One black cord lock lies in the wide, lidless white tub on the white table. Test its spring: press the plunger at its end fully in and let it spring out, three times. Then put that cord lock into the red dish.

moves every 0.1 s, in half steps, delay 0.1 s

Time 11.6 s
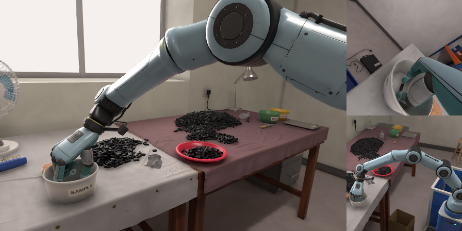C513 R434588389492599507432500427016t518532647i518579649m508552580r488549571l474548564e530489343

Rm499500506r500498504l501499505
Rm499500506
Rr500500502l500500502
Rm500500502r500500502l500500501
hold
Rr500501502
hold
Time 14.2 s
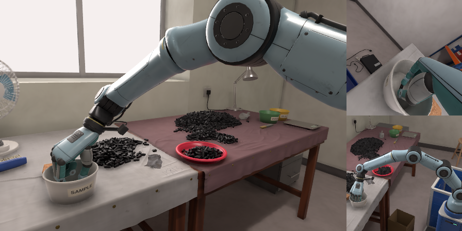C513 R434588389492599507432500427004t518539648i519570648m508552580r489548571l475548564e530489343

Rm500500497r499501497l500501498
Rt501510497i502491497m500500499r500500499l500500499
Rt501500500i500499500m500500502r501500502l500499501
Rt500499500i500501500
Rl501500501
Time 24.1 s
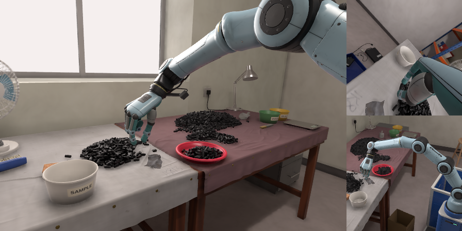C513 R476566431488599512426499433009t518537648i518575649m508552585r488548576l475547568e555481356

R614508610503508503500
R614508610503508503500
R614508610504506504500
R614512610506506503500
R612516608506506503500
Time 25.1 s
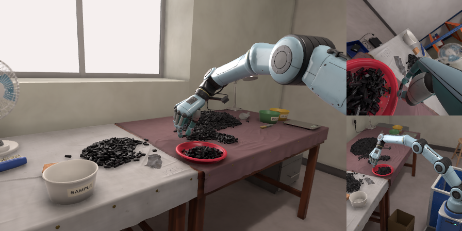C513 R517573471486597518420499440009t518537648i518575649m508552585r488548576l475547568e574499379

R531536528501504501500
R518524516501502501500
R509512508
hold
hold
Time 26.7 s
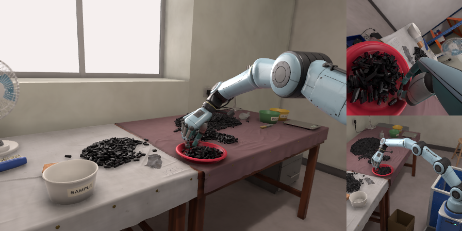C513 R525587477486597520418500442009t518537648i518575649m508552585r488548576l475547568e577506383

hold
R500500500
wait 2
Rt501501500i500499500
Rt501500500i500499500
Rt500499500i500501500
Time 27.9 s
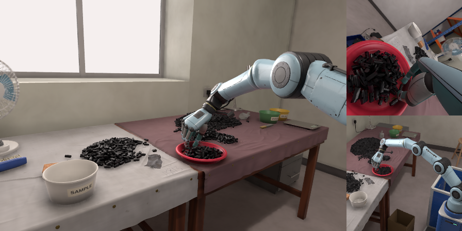C513 R525588477486597520418500442012t518534648i518577650m508552585r488548576l475547568e577506383

Rt500498500r500500502l500500502
Rm500500502r500500502
R500494500r500500502
R500482500i500499500l500500501
R500464500m499500501
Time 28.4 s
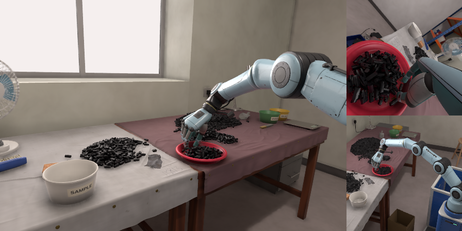C513 R525587477486597520418500442017t518532648i518580650m508552588r488548578l475547570e577506383

R500442500
R500422500m500500501
R500406500
R500402500
R500410500
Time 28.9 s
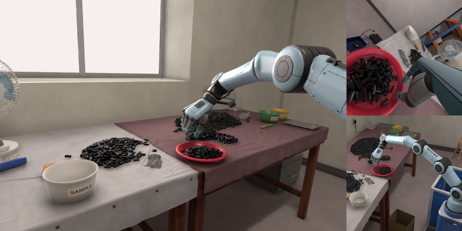C513 R525575477486597520418500442016t518532648i518580650m508552588r488548579l475547571e578503382

R500432500
R501458499
hold
hold
R500498500
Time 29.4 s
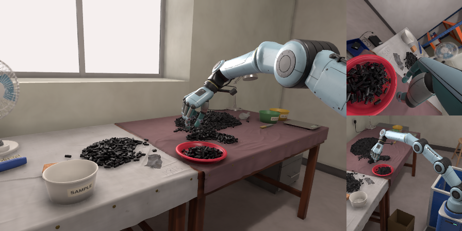C513 R525564477486597520418500442016t518532648i518580650m508552588r488548579l475547571e578500381

hold
hold
hold
hold
hold
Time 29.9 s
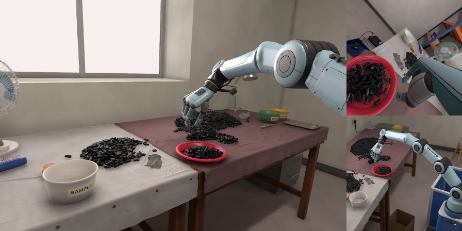C513 R525564477486597520418500442016t518532648i518580650m508552588r488548579l475547571e578500381

hold
hold
hold
hold
hold
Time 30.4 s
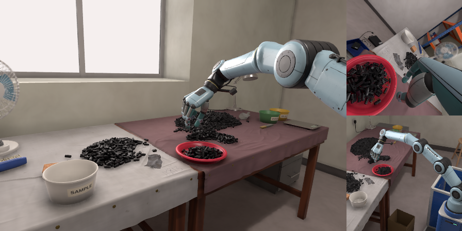C513 R525564477486597520418500442016t518532648i518580650m508552589r488548579l475547571e578500381

done
